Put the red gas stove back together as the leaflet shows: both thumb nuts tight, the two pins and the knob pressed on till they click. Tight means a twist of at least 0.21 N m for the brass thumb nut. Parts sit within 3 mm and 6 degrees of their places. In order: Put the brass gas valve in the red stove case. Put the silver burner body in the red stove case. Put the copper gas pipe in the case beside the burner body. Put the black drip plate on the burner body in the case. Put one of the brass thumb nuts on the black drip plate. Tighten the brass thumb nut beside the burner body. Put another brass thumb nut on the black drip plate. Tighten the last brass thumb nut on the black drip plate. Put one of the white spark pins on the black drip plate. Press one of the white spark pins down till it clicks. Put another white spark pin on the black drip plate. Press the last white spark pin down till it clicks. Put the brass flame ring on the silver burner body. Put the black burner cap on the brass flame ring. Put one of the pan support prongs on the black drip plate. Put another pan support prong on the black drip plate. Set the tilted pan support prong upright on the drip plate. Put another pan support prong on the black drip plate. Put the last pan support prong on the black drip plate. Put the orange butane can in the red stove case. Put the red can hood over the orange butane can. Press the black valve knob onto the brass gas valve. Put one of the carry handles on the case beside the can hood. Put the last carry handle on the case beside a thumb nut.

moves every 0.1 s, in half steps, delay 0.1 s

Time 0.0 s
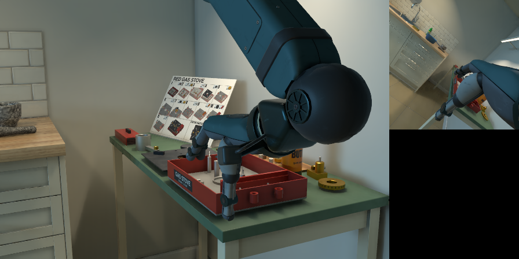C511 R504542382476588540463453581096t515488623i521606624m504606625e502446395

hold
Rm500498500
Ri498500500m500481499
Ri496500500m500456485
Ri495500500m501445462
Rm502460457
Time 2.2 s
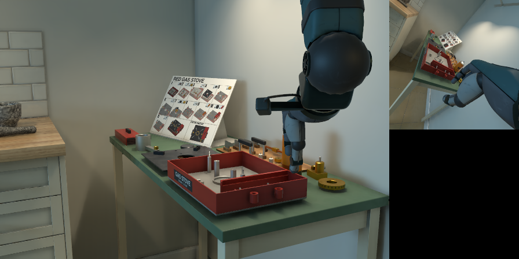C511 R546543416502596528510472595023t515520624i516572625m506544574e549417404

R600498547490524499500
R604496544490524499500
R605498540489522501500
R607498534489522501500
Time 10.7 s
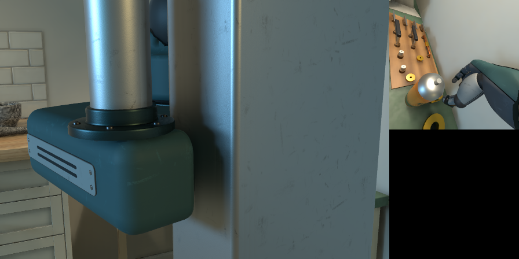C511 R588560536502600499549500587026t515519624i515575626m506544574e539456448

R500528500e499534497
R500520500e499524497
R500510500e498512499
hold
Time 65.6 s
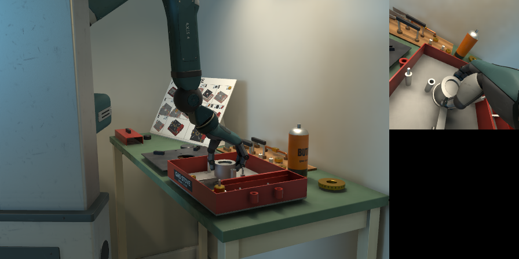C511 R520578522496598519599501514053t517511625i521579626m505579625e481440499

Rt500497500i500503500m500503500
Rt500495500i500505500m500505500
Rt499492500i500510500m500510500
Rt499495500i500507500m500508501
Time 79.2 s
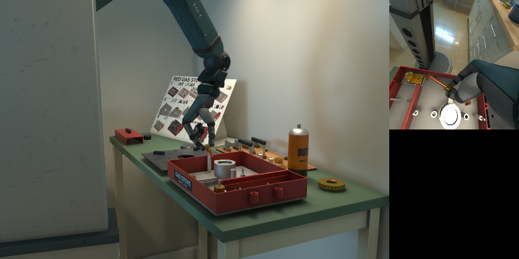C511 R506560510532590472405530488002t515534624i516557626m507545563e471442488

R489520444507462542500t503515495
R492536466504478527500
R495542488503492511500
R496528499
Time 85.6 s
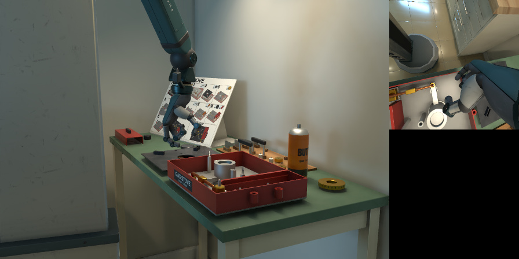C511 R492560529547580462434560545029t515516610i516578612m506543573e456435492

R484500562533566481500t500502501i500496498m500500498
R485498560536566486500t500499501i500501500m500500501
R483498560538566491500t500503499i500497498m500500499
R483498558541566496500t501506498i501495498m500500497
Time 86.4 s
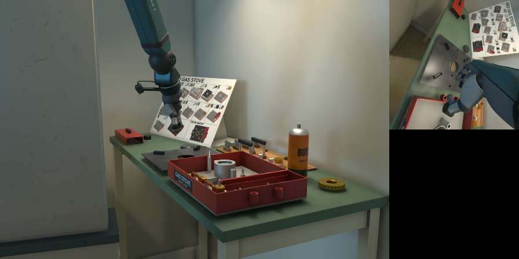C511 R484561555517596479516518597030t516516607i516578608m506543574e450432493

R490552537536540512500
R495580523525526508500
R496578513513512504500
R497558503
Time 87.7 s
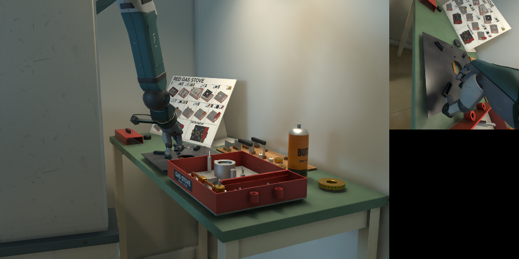C511 R482585561508600496536501593031t516516607i516579608m506543574e456451507

R500526500
R501516498
hold
hold
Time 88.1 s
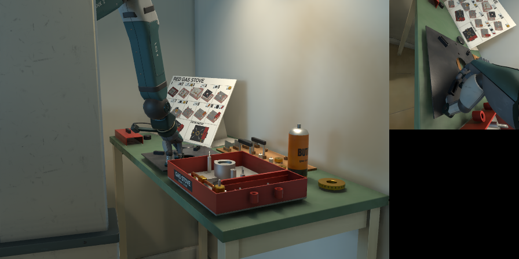C511 R482589561508600496536501593030t516516607i516578607m506543574e457454508

Rt501504500i501495501
hold
Rt501505499
Rt500504499i500495500
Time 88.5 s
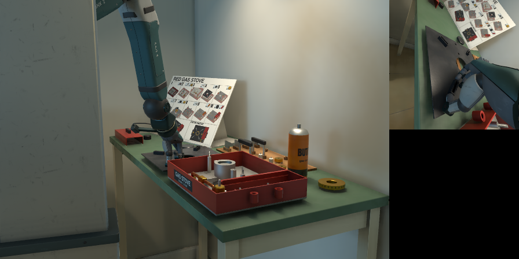C511 R482589561508600496536500593025t517519607i517574607m506543574e457454508

Rt500501500
Rt499498500i500496501
Rt500499500i500500501
Rt500507498i501494498m500500498
Rt501516496i502487495m500500497
Rt502520494i503482492m500500497
R500500500m500500497
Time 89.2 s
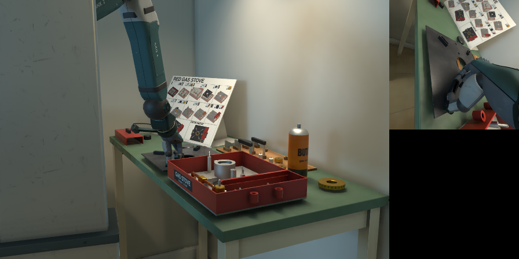C511 R482589561508600496536501593021t516521606i517570607m506543572e457454508

Rt502521493i503480492m500500497
Ri504480491m500500497
Rm500500497
Rm500500497
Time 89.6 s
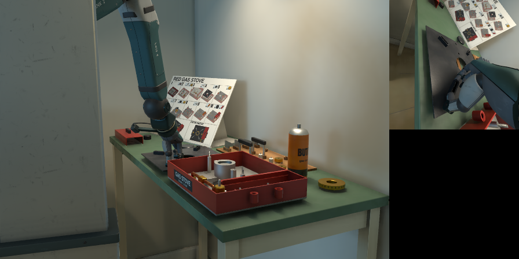C511 R482589561508600496536501593020t516522607i517570607m506543568e457453508

hold
R498502499t501521492m500500497
hold
hold
Rm500501498
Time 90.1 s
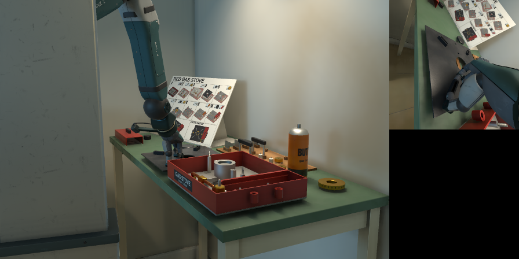C511 R483589561508600496536501593020t517522607i518570607m506544564e457453508

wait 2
R497500501
R497486501
R498468499
R498454499
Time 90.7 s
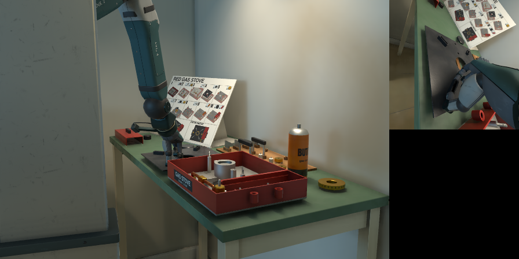C511 R482587561508600496536501593020t517522607i519570608m506545563e456451507

R497446501
R499426502
R499408502
R497398501t504519493i502479488
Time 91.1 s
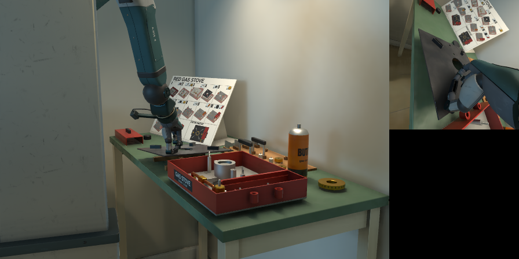C511 R482576561508600495536502593020t515523606i519571609m506545563e454443502

R498394499
R503394497
R509398490503504499500
R528412471503510499500
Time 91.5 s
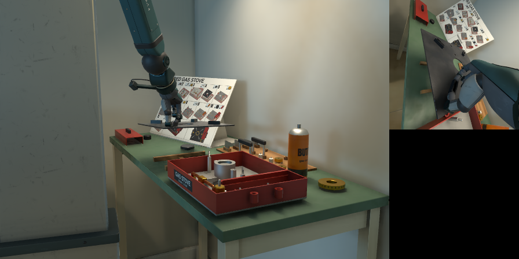C511 R483554561508600495536502593020t515523606i518571609m506545563e447429490

R549432453503514499500
R563460436501518498500
R571484428500522500500
R575496425500524500500t504519493
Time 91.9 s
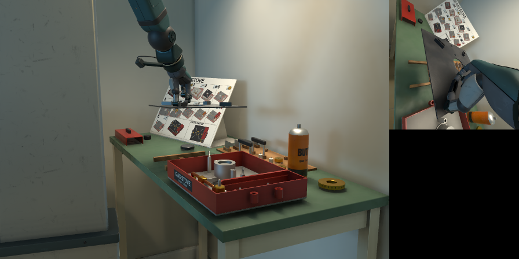C511 R492540551508600495545501590020t515523606i518571609m506545563e445421477

R575498423501522498500
R576498421501522496500
R576498421501524496500
R575498423501524498500
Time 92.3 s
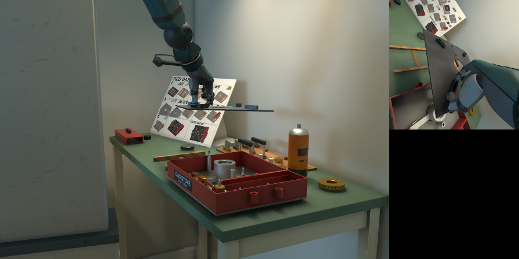C511 R509539533506600493561502579020t516522606i518571609m506545563e451420470

R571498428501522498500
R556498443501516496500
R541498458501512496500
R522498478
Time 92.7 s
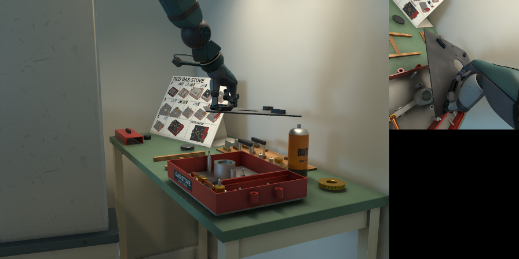C511 R523539520506600492572502570020t517522607i517571609m506545563e455420466

hold
hold
hold
R500498500 B498500504
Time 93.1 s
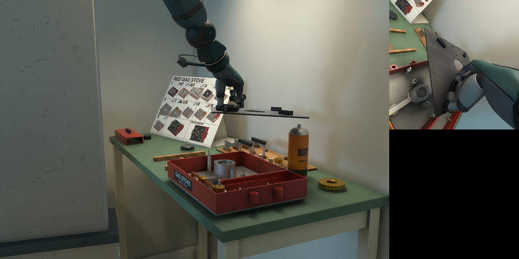C511 R524539518506599492573502569020t517522607i517571609m506545563e455420466

B494500516
R500498500503500497500 B489500534
R498498499 B484499550
R496498501 B479499562
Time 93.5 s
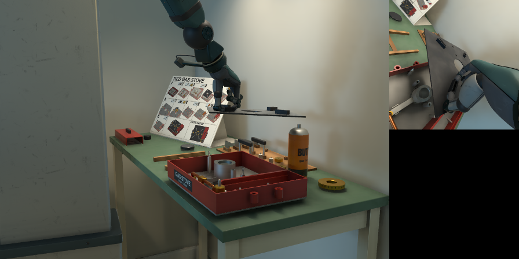C511 R520539521507599492569501573020t517522607i517571609m506545563e453420464

B477498568
B477498571
B478498566
B481499556
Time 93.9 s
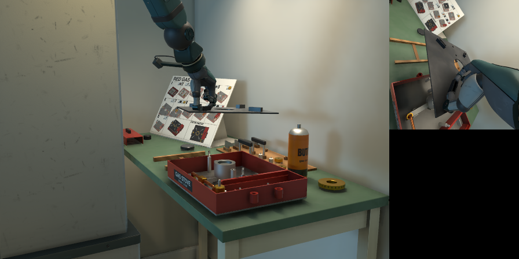C511 R505539528508599494555501584020t517522607i517571609m506545563e450420461

B485499542
B491499526
R499498502t503519494i503479487 B495499511
R501498503 B489499508
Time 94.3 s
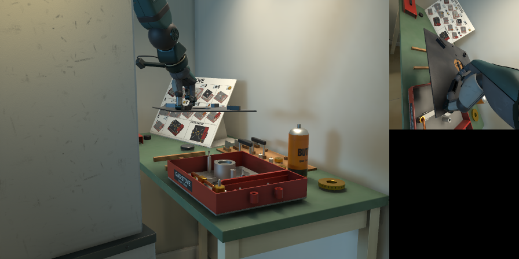C511 R493539531509599495543501590020t517522607i517571609m506545563e447420457

B475499518
R502496494 B461499531
B451498540
R498496499 B444497547
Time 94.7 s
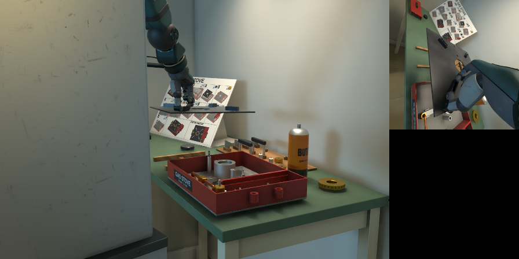C511 R492540526509599495539501592021t518522607i516570608m506545563e450420450

B441497549
B441497547
B446497543
B454498537
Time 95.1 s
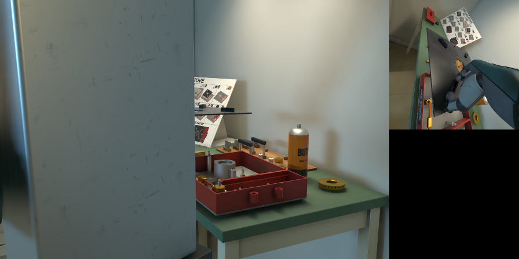C511 R491539512510599497523501597021t518522607i517570608m506545563e463420429

B466499526
B480499515
R499498502
hold
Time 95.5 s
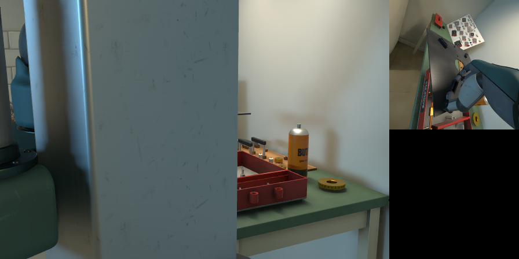C511 R491539506510600498516501599021t518522607i517570608m506545563e468420423

hold
R500498500
hold
hold
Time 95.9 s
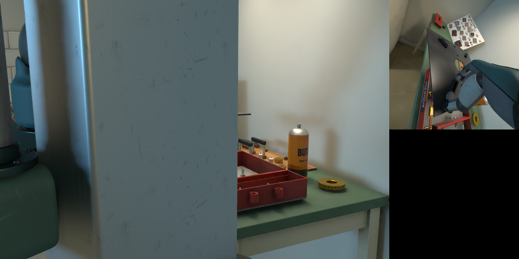C511 R491539506510599498516501599021t518522607i517570608m506545563e468420423

R509514497504502499500
R522532490504506499500
R534552486506510500500
R542564482509512499500
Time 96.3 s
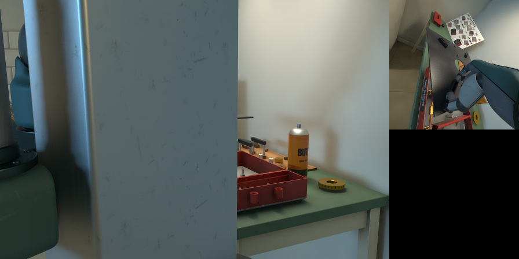C511 R494544505510599498519500598021t518522607i517570608m506545563e471423427

R547572479509514499500
R549574478509514499500
R547570479509512497500
R544564481509512497500
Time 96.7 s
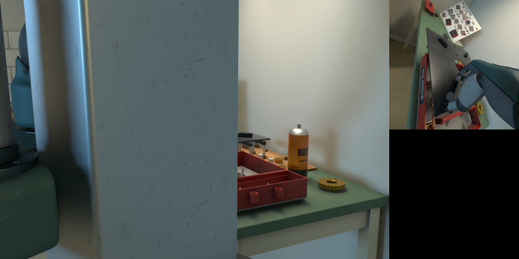C511 R503559502510599502528495596021t518522607i517570608m506545563e477429434

R535550484507510498500t501520494
R525534489505506497500
R513516494504504499500
hold
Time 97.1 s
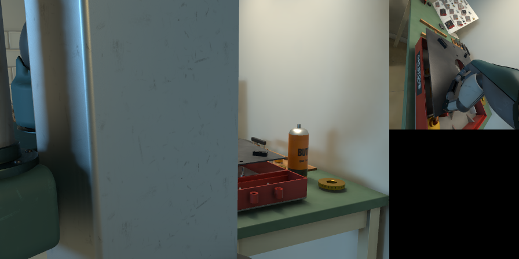C511 R511571499512599505535491593021t517522607i517570608m506545563e485438440

R500498500503500499500
hold
hold
R500506500
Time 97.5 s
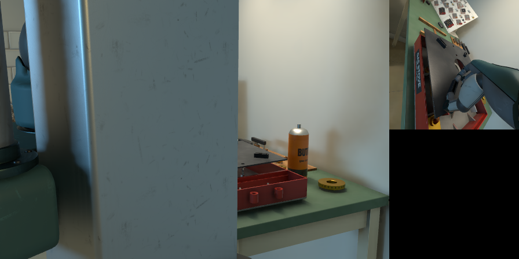C511 R511571498512599505535491593021t517522607i517570608m506545563e485438440

R502516501500498500500
R501522503
R499518502500500500500
R500508500
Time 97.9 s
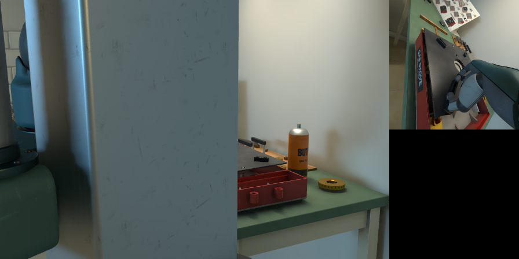C511 R512575499511599504535492593021t517522607i517570608m506545563e486441443

R498502499
hold
hold
R500502500500500500500
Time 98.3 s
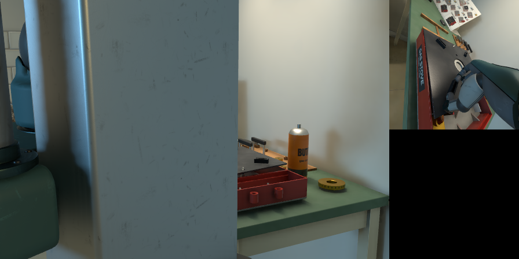C511 R511576499511599504535493593021t517521608i517570608m506545563e486442443

R500504500499502502500
R498506499499502502500
R498506499
hold
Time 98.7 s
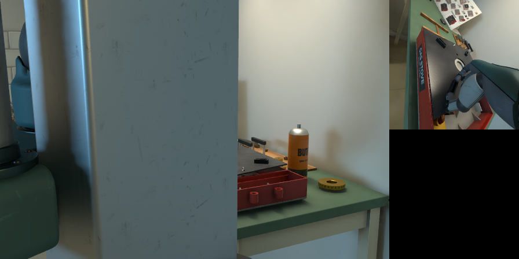C511 R511577498510599502536494593021t517521608i517570608m506545563e486442443

hold
R499502502500500500500t500511497i502489495
Rt500500499i500499500
R499502502500500500500t500498500i500502500
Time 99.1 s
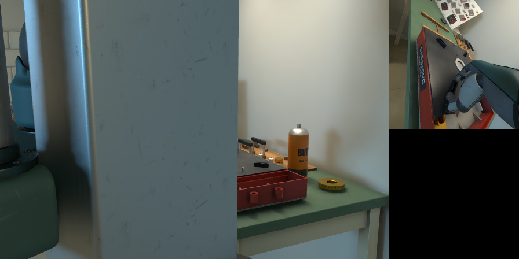C511 R511577499510599502536495593021t517521608i517570608m506545563e486443444

Rt499496500i500505500
Rt498493502i499508500m500499503
Rt498494501m500499506
R499502497t499495501m500500507
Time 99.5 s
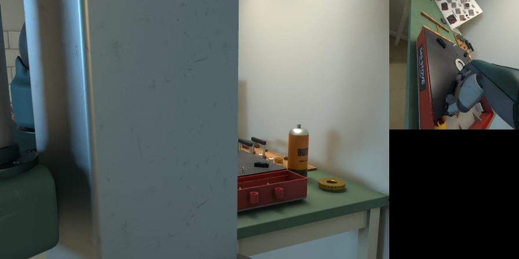C511 R511577499510599502536495593030t515516608i516577608m506544566e486443444

Ri500501500m500500506
Rm500500505
Rm500500504
R498492499t501498500
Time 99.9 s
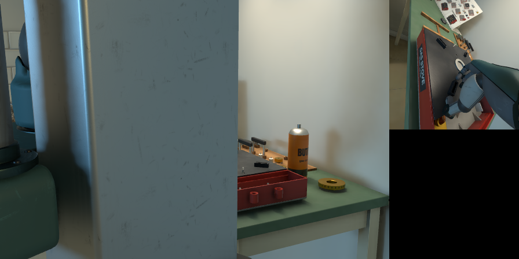C511 R511577499510599502536495593032t514514608i516578608m506543573e486443444

R499476497
R500462500t501502499
R500460500
R500470500t500503499
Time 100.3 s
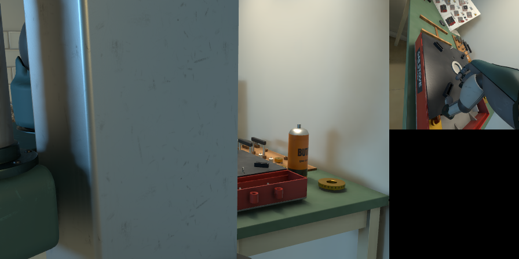C511 R511570499510599502536495593032t516514607i516578608m506544574e484438440

hold
hold
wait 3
Rt501498504i500503506m500500505
Rt504491512i500512514m499501521
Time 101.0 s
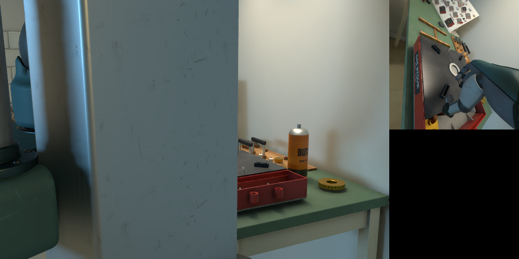C511 R511569499510599502536495593030t516516607i516578608m506544574e484436439

Rt500482516i502521516m498528544
Rt497477511i504522509m498554544
Rt499482504i505513502m499552526
Rt500490500
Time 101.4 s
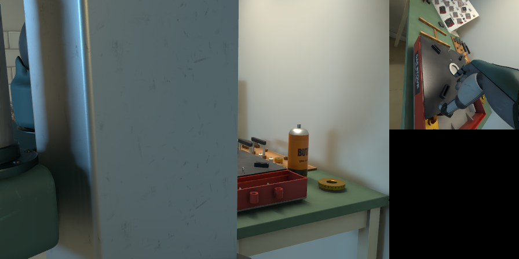C511 R511569499510599502536495593082t516495624i519604625m504580624e484436439

Rt500496500i502501500m500517500
Rt499498500
hold
R499498502t499507501i500495501m500493500
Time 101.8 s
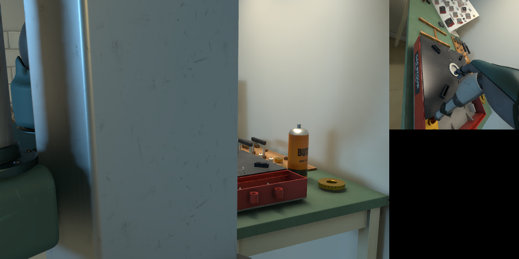C511 R511569499510599502536495593096t516488623i521606624m504605625e484436439

R489496515500498500500t500516501i500488501m500488500
R477492532499494502500t500515501i500486501m500488500
R464488552499492504500t500512500i500489500m500488500
R455484567501490504500t500512500i500489500m500488500
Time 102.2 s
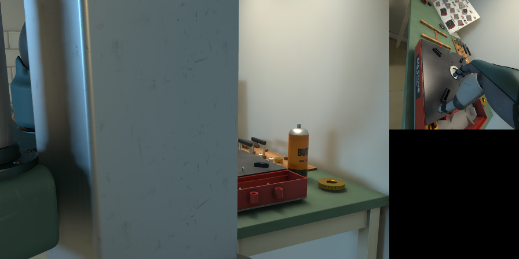C511 R509568502509600502534495594078t516502624i521594626m504595625e482436440

R450482576500490506500t500513500i500489500m500488500
R448482578498490506500t500506500i500489500m500489500
R449482574498490506500t500503500i500495500m500495500
R453482569499492504500t500502500i500496500m500496500
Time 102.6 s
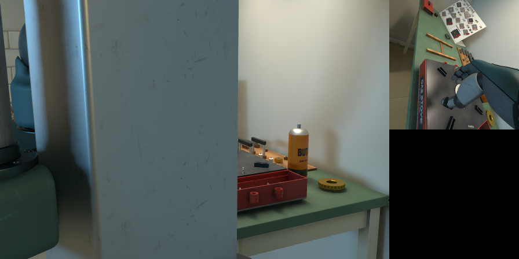C511 R497564520505600501526498597049t515514624i521579626m504579626e475438444

R462486553501494504500
R473492538t500510499i500492499m500495499
R485496520t500503500i500497500m500498500
Rt500499500i500501500m500501500
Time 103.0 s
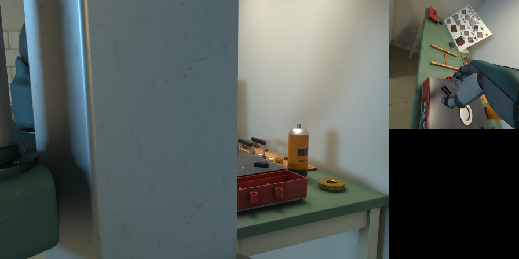C511 R490561530502600501523499597039t515520624i521573625m504575625e472440447

R498498499500500500500
hold
Ri500501500
hold
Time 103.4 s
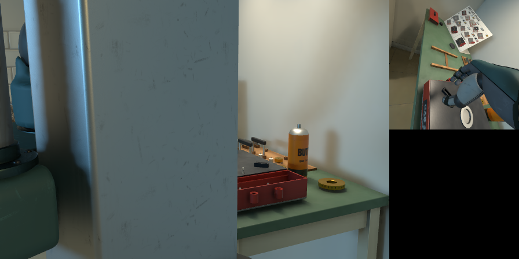C511 R490561530502600501522499597044t515517624i521576625m504576625e472440447

hold
hold
R502500501
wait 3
B500500498
B500500496
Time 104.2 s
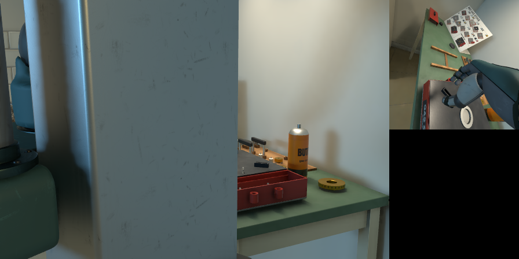C511 R490561530502600501523499597044t515517624i521576625m504576625e472440447

B500500495
B501500495
B507500491
B516500482
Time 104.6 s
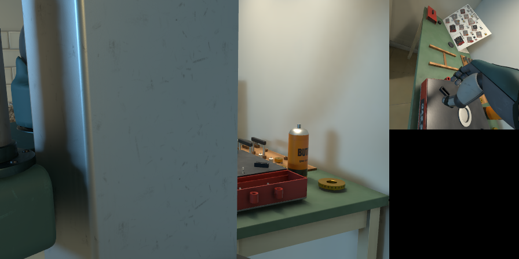C511 R494561530502600501525499597044t515517624i521576625m504576625e473440448

B527500474
R499502502 B536499467
B544499458
B551498448
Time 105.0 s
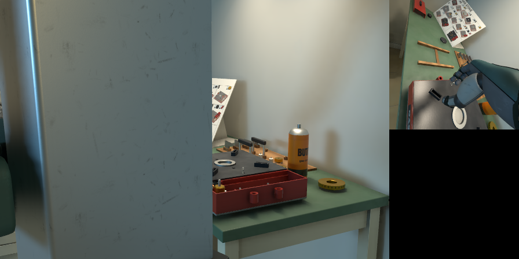C511 R502561536502600501537499593044t515517624i521576625m504576625e471440457

B557498440
B562497434
R502500501 B565497429
B567497425
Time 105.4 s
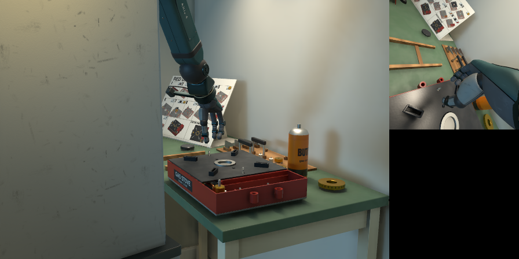C511 R515561544503600500555499583044t515517624i521576625m504576625e470440473

B567496424
B566496423
B564497427
B560497432
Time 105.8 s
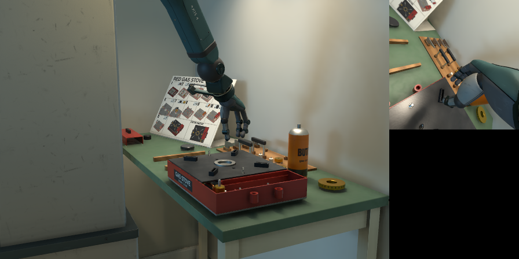C511 R533561550502600499573499569044t515517624i521576625m504576625e472440491

B554497436
B547498444
R501500498 B540498454
B531499463
